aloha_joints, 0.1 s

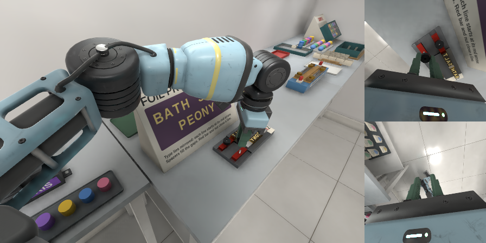R joints 116 82 -57 127 107 -111 78, 361 -383 984, 0 2 -100, -49 -87 -1, 26. L joints 133 1 -105 59 107 -84 162, 598 -9 884, -1 1 -100, 96 27 -1, 22. Torso joints 332. Base. Head 21 40. Camera 217 30 1242, 71 27 -65, 36 -93 0
[2.323, 0.010, -1.832, 1.032, 1.871, -1.466, 2.825, 0.20, 2.021, 1.425, -0.999, 2.218, 1.862, -1.934, 1.362, 0.24, 0.332, 0.000, 0.000, 0.000, 0.367, 0.705]

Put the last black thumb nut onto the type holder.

[2.307, -0.013, -1.875, 1.017, 1.886, -1.423, 2.847, 0.00, 2.021, 1.426, -0.999, 2.219, 1.862, -1.933, 1.363, 0.24, 0.332, 0.000, 0.000, 0.000, 0.366, 0.705]
